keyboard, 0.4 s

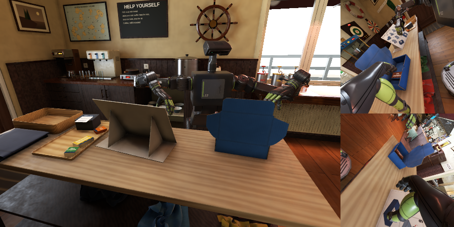R -40 364 976, -11 96 -24, 92 0 -40, 74, tips 15 2 124, 21 91 125, 4 91 125, -13 92 122, -27 92 108. L 573 330 940, -20 98 -5, 95 21 24, 96, tips 15 12 123, 21 -106 124, 4 -107 125, -13 -107 121, -28 -104 102. Base. Camera 518, 0 36 93, 100 1 0

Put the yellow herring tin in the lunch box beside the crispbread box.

R> a2 w1 L> a2 r1 w1 B -21 -78 0.0
